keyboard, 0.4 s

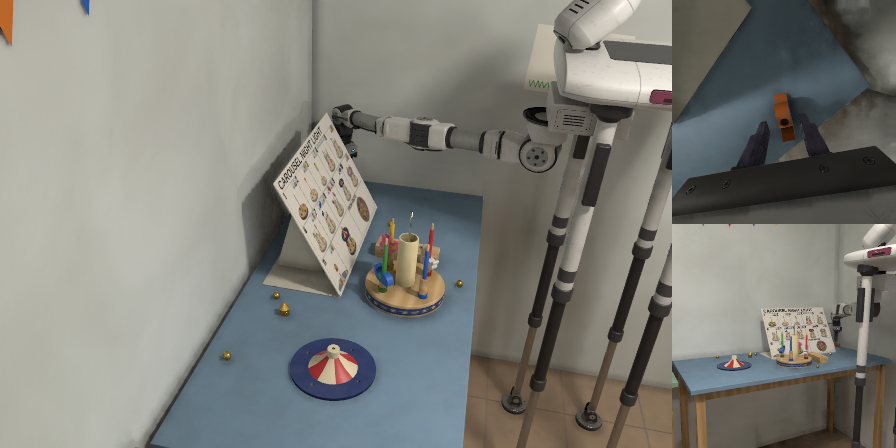R 47 1052 2150, 0 100 0, -69 0 73, 42. Base. Camera 1912, 1 51 86, 100 -3 0

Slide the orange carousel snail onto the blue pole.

> f19
